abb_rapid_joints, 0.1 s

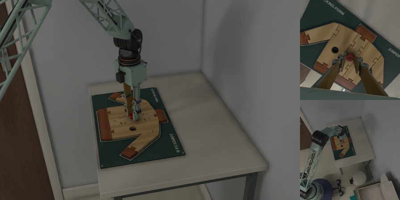R joints -47 46 95 0 39 -160, 595 605 52, 0 0 -100, 45 -89 0, 32. Torso joints 80. Base. Camera 441 -657 903, 15 83 -53, 98 -20 -3
MoveAbsJ [-47.0,46.0,95.1,-0.2,39.1,-159.8], vmax, fine, tool0;
g_MoveTo 32.0;
Set_torso [80.4];
Set_base [0.0,0.0,0.0];

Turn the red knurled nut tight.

MoveAbsJ [-47.0,46.0,95.1,-0.1,39.1,-140.7], vmax, fine, tool0;
g_MoveTo 26.3;
Set_base [0.1,0.0,0.0];
